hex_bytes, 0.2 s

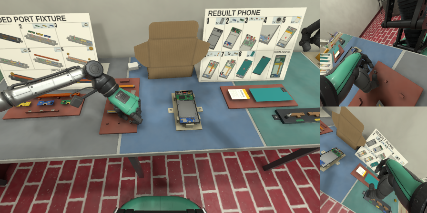R 358 202 293, 0 100 -1, -17 1 98, 24, tips 17 20 106, 16 73 108, 6 44 74, -10 40 66, -21 39 59. L -112 474 286, 2 100 -2, -91 3 42, 10, tips 17 -30 106, 18 -65 108, 6 -44 74, -10 -40 66, -21 -39 59. Base. Head 0 45. Camera 493, 0 80 60, 100 0 0

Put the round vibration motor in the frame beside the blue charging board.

800800800800800800C128008008008008008008008008008008008008008008007FE80082A800800800E58800800800800800800800800800800800800800800800800800800800800
